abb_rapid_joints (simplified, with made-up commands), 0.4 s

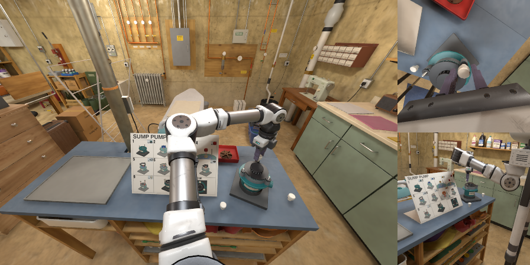R joints -14 107 93 89 73 87 -112, 710 -291 175, 0 -1 -100, 60 -80 1, 34. Torso joints 671. Base. Camera 258 0 629, 82 -1 -57, -1 -100 0
MoveAbsJ [-14.0,106.7,92.6,89.5,73.1,87.2,-111.6], v10, fine, tool0;
g_MoveTo 34.5;
Set_torso [670.5];
Set_base [0.0,0.0,0.0];

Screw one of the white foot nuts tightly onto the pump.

MoveAbsJ [-13.3,110.0,96.1,89.0,69.7,84.5,-158.4], v40, fine, tool0;
g_MoveTo 18.5;
Set_base [0.1,0.0,0.0];
